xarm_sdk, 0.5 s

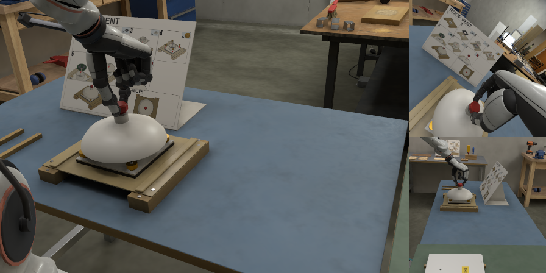R 573 224 163, 0 -1 -100, 100 4 0, 13, tips 15 42 176, 28 89 178, 10 64 99, -14 58 88, -31 58 80. Base. Camera -95 -347 526, 78 42 -47, 46 -89 -4
arm.set_servo_cartesian([573.2, 223.9, 163.1, 179.7, 0.4, 92.1])
arm.set_gripper_position(82)
arm.move_thumb(15.0, 41.6, 176.2)
arm.move_index(28.1, 88.7, 178.0)
arm.move_middle(9.7, 63.6, 98.8)
arm.move_ring(-14.1, 58.2, 88.5)
arm.move_little(-30.5, 57.8, 79.7)
base.move(0.0, 0.0, 0.0)

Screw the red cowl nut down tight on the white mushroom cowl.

arm.set_servo_cartesian([572.7, 224.6, 163.1, 179.8, 0.5, 92.0])
arm.set_gripper_position(137)
arm.move_thumb(20.8, 35.3, 176.2)
arm.move_index(21.9, 94.6, 177.7)
arm.move_middle(9.7, 63.6, 98.0)
arm.move_ring(-14.3, 58.0, 87.8)
arm.move_little(-30.6, 57.9, 79.0)
base.move(0.1, 0.1, 0.0)
